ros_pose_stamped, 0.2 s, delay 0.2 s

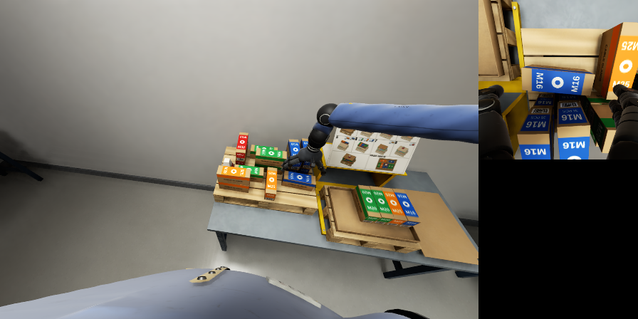R 742 -219 241, 0 0 -100, 0 100 0, 152, tips 0 -108 166, 15 106 168, -15 106 168. Base. Camera 134 9 993, 63 13 -77, 20 -98 0
pose: {position: {x: 0.7419, y: -0.2189, z: 0.2409}, orientation: {x: -0.002, y: -1.000, z: 0.000, w: 0.001}}
gripper: {position: 0.1523}
thumb: {thumb_x: 0.0000, thumb_y: -0.1075, thumb_z: 0.1664}
index: {index_x: 0.0152, index_y: 0.1061, index_z: 0.1684}
middle: {middle_x: -0.0152, middle_y: 0.1061, middle_z: 0.1683}
base: {forward: 0.0000, left: 0.0000, turn_left: 0.000}

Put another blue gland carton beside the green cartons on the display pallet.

pose: {position: {x: 0.7408, y: -0.2202, z: 0.1950}, orientation: {x: -0.015, y: -1.000, z: -0.001, w: -0.003}}
thumb: {thumb_x: 0.0000, thumb_y: -0.1076, thumb_z: 0.1664}
